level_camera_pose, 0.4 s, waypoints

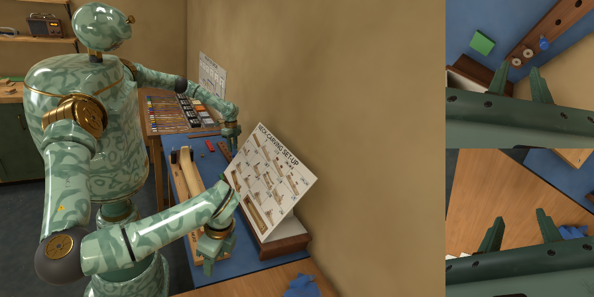R 24 577 393, 0 100 -1, 47 0 88, 53. L 107 669 1130, 16 97 -16, 67 1 74, 34. Base. Camera 1656, 4 51 86, 100 -8 0
R506644348500600499547500588053 L527667532516597484567501574034 B500500500

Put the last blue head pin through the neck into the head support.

L530679543516598487564500577034
